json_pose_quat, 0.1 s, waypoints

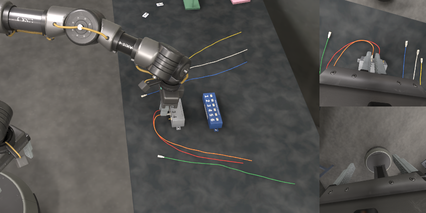R 457 7 181, 0 0 -100, 0 -100 0, 110. L 635 472 52, -10 -8 -99, -61 79 0, 12. Camera 1084 -360 1229, -31 55 -78, 86 51 2
{"right": {"position": [0.457, 0.007, 0.181], "rotation": [0.001, 1.000, 0.000, 0.000], "gripper": 0.110}, "left": {"position": [0.635, 0.472, 0.052], "rotation": [0.059, 0.320, -0.945, 0.021], "gripper": 0.012}}

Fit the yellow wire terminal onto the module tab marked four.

{"right": {"position": [0.457, 0.008, 0.182]}, "left": {"position": [0.627, 0.485, 0.067], "rotation": [0.049, 0.210, -0.976, 0.023], "gripper": 0.019}}
